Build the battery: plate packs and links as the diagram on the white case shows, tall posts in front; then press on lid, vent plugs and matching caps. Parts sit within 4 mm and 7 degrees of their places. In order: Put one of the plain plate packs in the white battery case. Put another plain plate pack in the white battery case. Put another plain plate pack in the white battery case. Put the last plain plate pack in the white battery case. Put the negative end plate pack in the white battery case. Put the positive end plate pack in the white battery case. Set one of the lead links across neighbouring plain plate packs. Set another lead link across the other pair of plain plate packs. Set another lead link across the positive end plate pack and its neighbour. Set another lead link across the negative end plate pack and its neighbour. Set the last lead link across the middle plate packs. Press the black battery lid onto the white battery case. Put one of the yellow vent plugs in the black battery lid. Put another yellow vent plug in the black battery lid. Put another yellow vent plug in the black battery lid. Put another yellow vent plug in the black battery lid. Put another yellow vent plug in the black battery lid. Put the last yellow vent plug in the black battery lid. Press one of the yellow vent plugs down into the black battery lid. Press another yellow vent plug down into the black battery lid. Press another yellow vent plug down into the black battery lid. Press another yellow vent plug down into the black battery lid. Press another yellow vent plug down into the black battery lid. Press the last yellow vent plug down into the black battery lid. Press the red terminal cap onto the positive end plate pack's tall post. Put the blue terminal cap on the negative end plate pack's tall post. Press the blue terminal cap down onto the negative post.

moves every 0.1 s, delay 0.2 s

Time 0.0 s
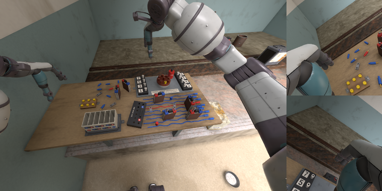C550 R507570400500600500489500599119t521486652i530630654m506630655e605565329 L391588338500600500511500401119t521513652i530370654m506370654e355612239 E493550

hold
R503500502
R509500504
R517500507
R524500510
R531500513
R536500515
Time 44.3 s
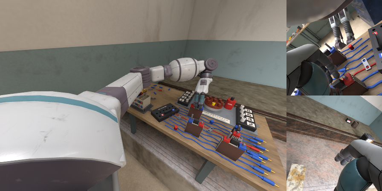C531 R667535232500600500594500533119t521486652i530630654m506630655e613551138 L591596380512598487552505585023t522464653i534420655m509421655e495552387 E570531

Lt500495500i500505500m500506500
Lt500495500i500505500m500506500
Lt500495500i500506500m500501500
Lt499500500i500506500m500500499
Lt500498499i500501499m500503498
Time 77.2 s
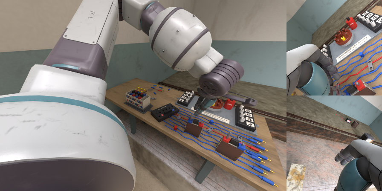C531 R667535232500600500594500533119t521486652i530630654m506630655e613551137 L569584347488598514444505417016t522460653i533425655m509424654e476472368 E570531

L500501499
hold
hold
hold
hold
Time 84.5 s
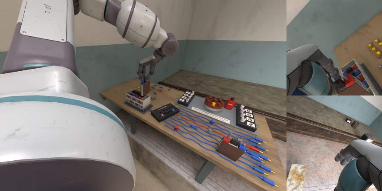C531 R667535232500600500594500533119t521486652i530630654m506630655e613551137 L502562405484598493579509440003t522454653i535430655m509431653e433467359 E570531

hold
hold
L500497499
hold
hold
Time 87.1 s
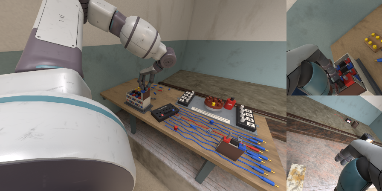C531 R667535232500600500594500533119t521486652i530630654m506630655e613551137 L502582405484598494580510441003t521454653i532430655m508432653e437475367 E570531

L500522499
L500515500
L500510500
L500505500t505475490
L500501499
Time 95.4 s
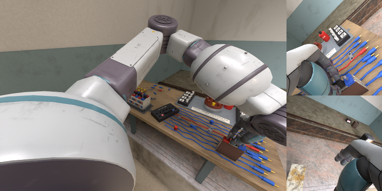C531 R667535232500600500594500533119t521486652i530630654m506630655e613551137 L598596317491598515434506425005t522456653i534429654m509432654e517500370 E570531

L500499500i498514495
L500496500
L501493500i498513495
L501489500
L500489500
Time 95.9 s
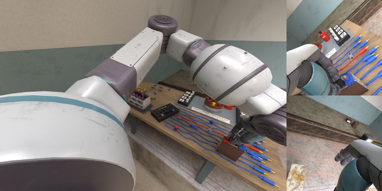C531 R667535232500600500594500533119t521486652i530630654m506630655e613551137 L598596317491598515434505425002t522454653i534430654m510433654e516499370 E570531

L500492499
L500495499
hold
L500497500
hold
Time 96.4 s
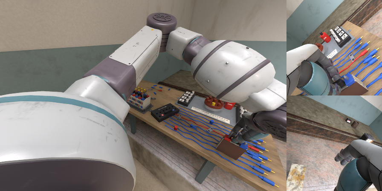C531 R667535232500600500594500533119t521486652i530630654m506630655e613551137 L598593317491598515434506425002t522454653i534430654m510433654e516498369 E570531

L499497500
L499493500
L499487501500499500500
L496479503
L492473506500497500500
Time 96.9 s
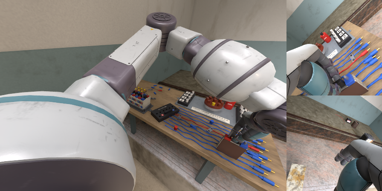C531 R667535232500600500594500533119t521486652i530630654m506630655e613551137 L598592317491598515434506425002t522454653i534430654m510433654e515497369 E570531

L486467511500495500500
L480466517500493500500e471492509
L473466524500490500500e465496512
L468469529500488500500
L465473531500487500500
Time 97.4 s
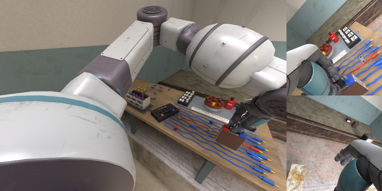C531 R667535232500600500594500533119t521486652i530630654m506630655e613551137 L590576324490598514443506418002t522454653i534430654m510433654e502492373 E570531

L463477532500487501500
L462480533500486501500e456496508
L462482534500486500500e453489503
L461483534501486500500e453482497
L460484535501485501500e453479493
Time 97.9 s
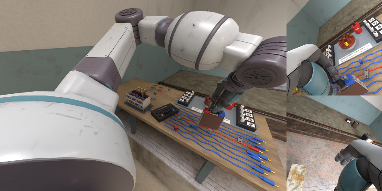C531 R667535232500600500594500533119t521486652i530630654m506630655e613551137 L571565341487599510463505407002t522454653i534430654m510433654e478491379 E570531

L460486535500485501500e453479490
L461488535500485500500e454489494
L460489535501485500500e456507502
L459491536501485501500
L459492537501485501500
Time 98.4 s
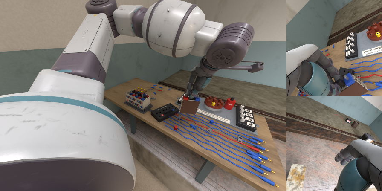C531 R667535232500600500594500533119t521486652i530630654m506630655e613551137 L553560357486599507486505401002t522454653i534430654m510433654e454487378 E570531

L461492536501486501500
L465493531501487501500
L469495527501489501500e472522502
L472495525501489501500e472504495
L472495525501489501500e473491489
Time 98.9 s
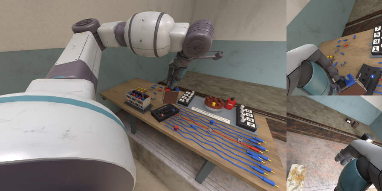C531 R667535232500600500594500533119t521486652i530630654m506630655e613551137 L533557375484599502512504401002t522454653i534430654m511434654e435505382 E570531

L472495525501490500500e473484485
L470496526501489500500e471475480
L465496530501487500500e471458470
L461496534501486501500e473444460
L459495535501486500500e479438454
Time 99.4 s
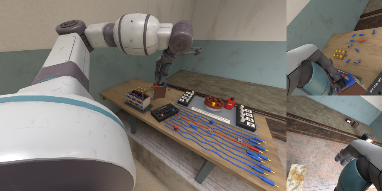C531 R667535232500600500594500533119t521486652i530630654m506630655e613551137 L519556387484599500529504404002t522455653i534430654m511434654e421496374 E570531

L459496535501486500500e489440454
L460496536501485500500e492457465
L460498536501485500500e491480479
L460500536501485499500e488495489
L460502536501486500500
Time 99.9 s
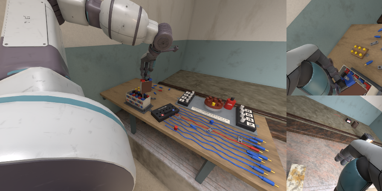C531 R667535232500600500594500533119t521486652i530630654m506630655e613551138 L499556405484599495553504415002t522455653i534430654m511434654e413473356 E570531

L460503535501486500500
L462505533501486501500
L468506528501488501500
L475507522501491501500
L484508515501494500500
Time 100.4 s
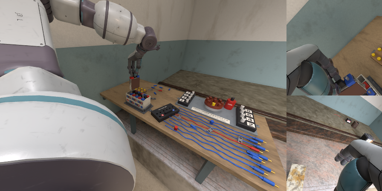C531 R667535232500600500594500533119t521486652i530630654m506630655e613551137 L477559424487599491574504433002t522455653i534430654m510434654e409474354 E570531

L491507509501497500500
L497504503t502473489i498512495m497512494
hold
hold
L500497499
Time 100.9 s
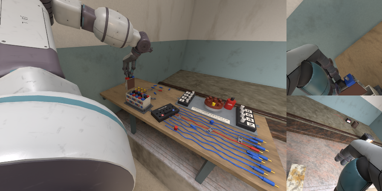C531 R667535232500600500594500533119t521486652i530630654m506630655e613551137 L472563429487599491577504437002t522454653i534430654m510434654e409476355 E570531

hold
hold
L501498501
L502498502
L502501503
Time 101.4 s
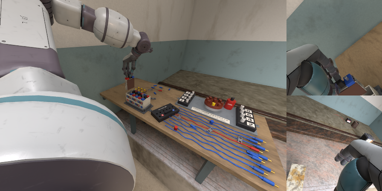C531 R667535232500600500594500533119t521486652i530630654m506630655e613551137 L472563429487599492577505437002t521454653i534430654m509434654e409476355 E570531

L502505502501501500500
L501510502t504473489m499511495
L501513501
L500514500
L500514499
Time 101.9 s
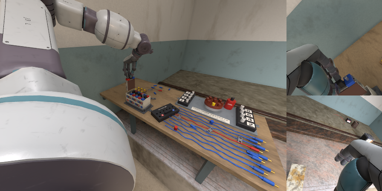C531 R667535232500600500594500533119t521486652i530630654m506630655e613551137 L473567430487599492577505436002t521454653i534430654m509434654e410477357 E570531

L500511499
L500509499
L500505499
hold
hold
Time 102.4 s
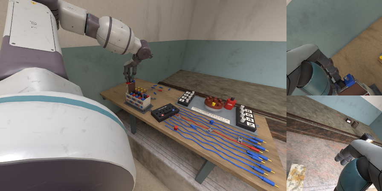C531 R667535232500600500594500533119t521486652i530630654m506630655e613551137 L473574430487599492577505436002t522454653i534430654m509434654e410480359 E570531

hold
hold
L499505499501500499500
L498513498502500498500
L498522497503500498500
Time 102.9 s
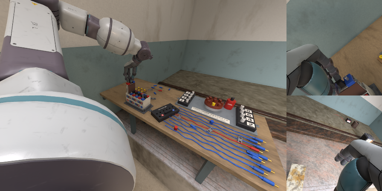C531 R667535232500600500594500533119t521486652i530630654m506630655e613551137 L473574430487599492577505436002t521454653i534430654m509434654e410480359 E570531

L498526496503500498500
L498529497
L499527498501500499500
L500521500
L500515500
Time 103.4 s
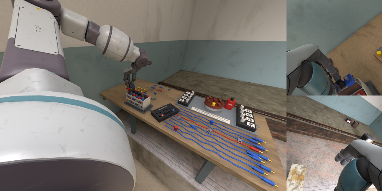C531 R667535232500600500594500533119t521486652i530630654m506630655e613551137 L472587429490599496577505436002t521454653i534430654m509434654e410484361 E570531

L500509500
L500505499
L500502499
hold
hold
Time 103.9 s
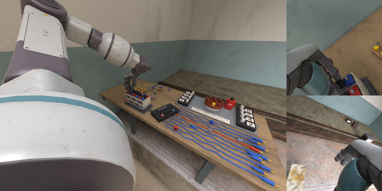C531 R667535232500600500594500533119t521486652i530630654m506630655e613551137 L472594429490599496577505436002t522454653i534430654m509434654e411486363 E570531

L499501500t502486496i498506498m499506498
Lt500501500i500501500m500501500
Li500499500m500499500
hold
Lt500499500i500499500m500499500
Lt500500499i500498500m500499500
Lt500504500i500495500m500494500
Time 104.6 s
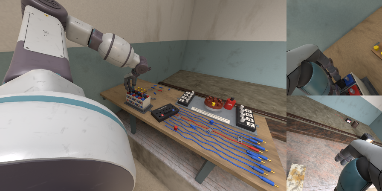C531 R667535232500600500594500533119t521486652i530630654m506630655e613551137 L472594429490599496577505436006t522457653i534429654m509432655e411486364 E570531

Lt499505499i500495500m500490499
Lt499505500i500497500m500492499
Lt499505500m500497500
L501497499
L501491499t498505501
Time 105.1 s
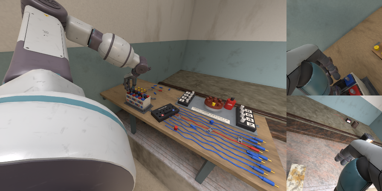C531 R667535232500600500594500533119t521486652i530630654m506630655e613551137 L472594429490599496577505436016t522459652i534424654m509423654e411486363 E570531

L501483499
L500475500
L500474500t500501501
L500479500t501497500
L500487500
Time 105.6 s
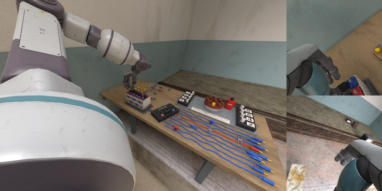C531 R667535232500600500594500533119t521486652i530630654m506630655e613551137 L472587429490599497577505436020t520464653i534424654m509424655e409482360 E570531

L500494501
Lt500498500
L500500500t500499500
hold
Lt500501500i499498501m500501499
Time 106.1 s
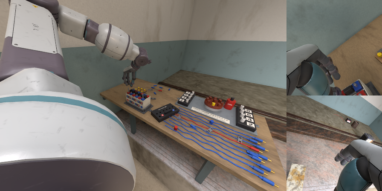C531 R667535232500600500594500533119t521486652i530630654m506630655e613551137 L472582429490599496577505436016t521460653i534424654m509424655e409481359 E570531

Lt499512503i498484504m499509493
Lt499531503i496466503m498522471
Lt500544500i493457499m499521452
Lt501542496i490463495m500511451
Lm501502472
Li495491497m501500489
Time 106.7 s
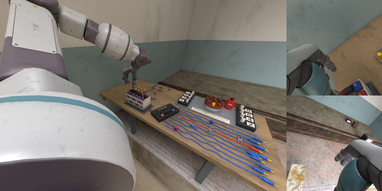C531 R667535232500600500594500533119t521486652i530630654m506630655e613551137 L472582429490599496577505436068t521502655i527379656m508447607e409481359 E570531

Lm501499494
hold
L502499501500501500500t500497501i499503501m500499497
L506497501500503500500t500494501i499507502
L512497502500507499500t500490501i500510501
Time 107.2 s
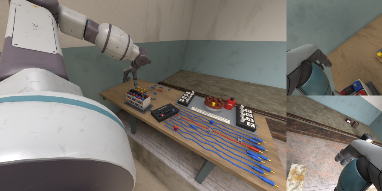C531 R667535232500600500594500533119t521486652i530630654m506630655e613551137 L472582429490599496577505436085t521513652i522371653m509446593e409481359 E570531

L517498504501510499500t500489501i500511501
L521499505501513499500t500489500i500510500
L526501506501515499500t500490500i500509500
L529502506501516498500t500490500i500510500
L530504506501517498500t500491499i500511497
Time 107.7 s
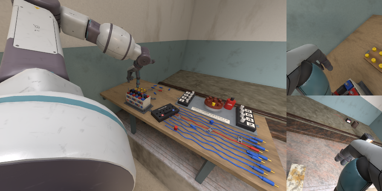C531 R667535232500600500594500533119t521486652i530630654m506630655e613551137 L481581431491600499563505423060t522497653i521387655m509446593e410483361 E570531

L529506506501517498500t500490494i500511491
L529508506501517498500t501489488i502510486
L529509507500517498500t502490484i503509484
L529511507500517498500i503509489
L529514507500517497500t501494491i502509495
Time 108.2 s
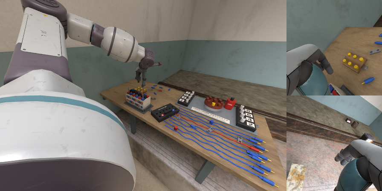C531 R667535232500600500594500533119t521486652i530630654m506630655e613551137 L497584435493600502538504407034t523480642i523405641m509446593e412488365 E570531

L529517507501518497500t501492495i501508499
L529521507501518498500t500490497
L529526507500517498500t500500499i500502499
L528533507500516497500t501497498i501506497m500500497
L525541507500515497500t500504500i500501500m500500501
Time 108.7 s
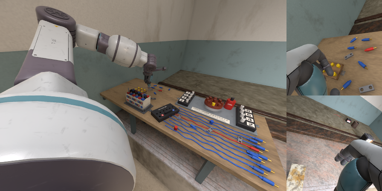C531 R667535232500600500594500533119t521486652i530630654m506630655e613551137 L512593438497600503508503400019t524470633i525416635m509446593e415497372 E570531

L520543505500512498500t500499500m500500501
L513540503500507499500t500497501
L506533501500504499500t500495499i500504499m500500499
L502524501t501490497i502510496m500500496
L501513501t500499500i500499500m500499500
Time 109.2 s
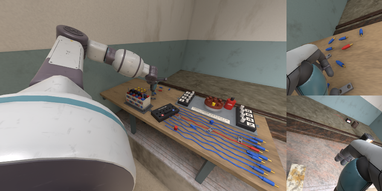C531 R667535232500600500594500533119t521486652i530630654m506630655e613551137 L521613440500600503490502401016t524468633i526418635m509446593e419510378 E570531

L500506500m500500501
Lt499503502
hold
hold
L500504500
L500508500501500500500
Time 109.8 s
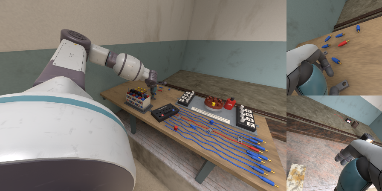C531 R667535232500600500594500533119t521486652i530630654m506630655e613551137 L522617440500600503489503401015t524467633i526417635m509446593e419512379 E570531

L500513500
L500514500
L500513500
L500512500
L500509500
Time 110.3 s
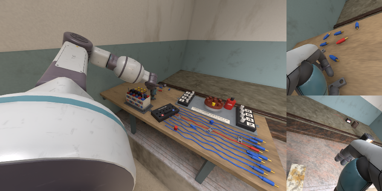C531 R667535232500600500594500533119t521486652i530630654m506630655e613551137 L522623440500600504489504401015t524467633i526417635m509446593e420515380 E570531

L500507500
L500506500
L500506500
L500504500
hold
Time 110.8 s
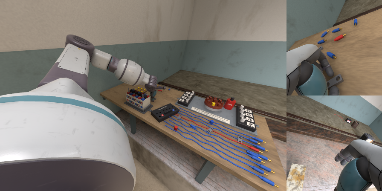C531 R667535232500600500594500533119t521486652i530630654m506630655e613551137 L522626440500600504489504401015t524467633i526417635m509446593e421517381 E570531

hold
Lt500499500i500501500
Lt500495500i500505500
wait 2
Li500504501
Li500504501
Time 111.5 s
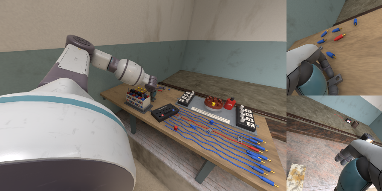C531 R667535232500600500594500533119t521486652i530630654m506630655e613551137 L522626440501600504489504401008t524462632i526421635m509446592e421517381 E570531

Li500504501
Lt500498501i500505501
Lt500497500i500500501
Lt501500500i500501500
Lt501498498i501502498m500500498
Lt501496498i501505498m500501496
Li501505498
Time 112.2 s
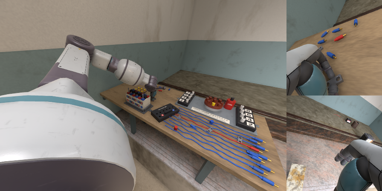C531 R667535232500600500594500533119t521486652i530630654m506630655e613551137 L522626440501600504489504401005t524461633i527425635m509446592e421517381 E570531

L500499500t501495499i501505499m500500496
L500495500m500500496
L500490500i501506498m500500496
L499485499t500494498m500500496
L498479498500501500500
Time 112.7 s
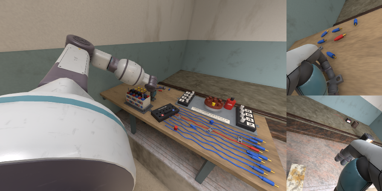C531 R667535232500600500594500533119t521486652i530630654m506630655e613551137 L522625440500600504489504401003t524460633i527426635m509446586e421516381 E570531

L497473497m500500496
L495465495501503500500
L492460491501505500500e485468482
L486455485502507499500t501494498m500499498
L479455479503509499500
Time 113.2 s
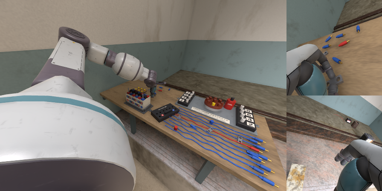C531 R667535232500600500594500533119t521486652i530630654m506630655e613551137 L520612438501600505486505401003t524460633i527427635m509446581e416504375 E570531

L474459474503512499500
L470466470503514498500
L468475469503515498500
L468483469503515498500
L468490469503516498500
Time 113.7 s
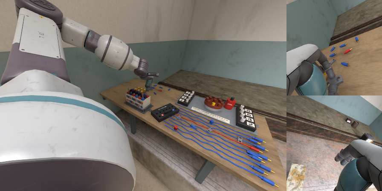C531 R667535232500600500594500533119t521486652i530630654m506630655e613551137 L508591427505599510467511406003t524460633i527427635m509445579e401482355 E570531

L469496469503515498500
L472503473502513498500
L477508478501511498500
L484512486501508498500
L491513491500505499500
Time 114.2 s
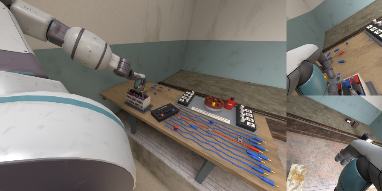C531 R667535232500600500594500533119t521486652i530630654m506630655e613551138 L492589411512598515444519419003t524460633i527427635m509445579e385479337 E570531

L496509496
hold
hold
hold
L499503500501499499500
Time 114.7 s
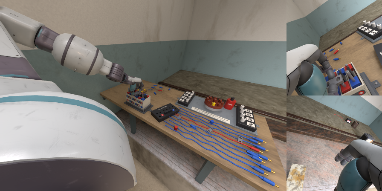C531 R667535232500600500594500533119t521486652i530630654m506630655e613551137 L490592408514598514441519422003t524460633i527427635m509445579e381482335 E570531

L499506499502499498500
L499507499
L500506499501499499500
L500506500
L501505500
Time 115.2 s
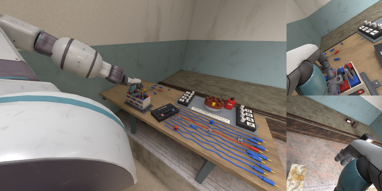C531 R667535232500600500594500533119t521486652i530630654m506630655e613551137 L489594408515598516442522422003t524460633i527427635m509445579e377489335 E570531

L501503501
L501502501499500501500t502494498m500499499
L501503501496500503500
L501504501492500506500e529469510
L502504501491500507500e533467511
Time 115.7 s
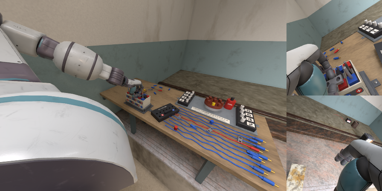C531 R667535232500600500594500533119t521486652i530630654m506630655e613551137 L490596408514598515442521421004t524460633i527427635m509445579e379488337 E570531

L502504501493500506500e529473509
L501503501496500503500e518485505
hold
hold
hold
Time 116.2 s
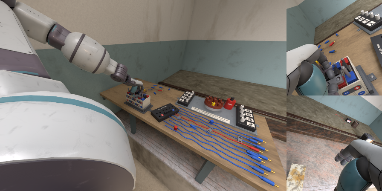C531 R667535232500600500594500533119t521486652i530630654m506630655e613551137 L489599408506600504441507419004t524460633i527427635m509444578e390477341 E570531

hold
hold
Lt501497499i500503499
Lt500499500i500501500
Lt500501500i500499500
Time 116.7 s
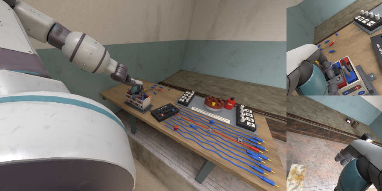C531 R667535232500600500594500533119t521486652i530630654m506630655e613551137 L490598408506600504441507419004t524460633i527427635m509444578e390477341 E570531

hold
Lt500501499i500499499
L500501500t500502500i500498500
Lt500504500i500496500
Lt500503500i499495500
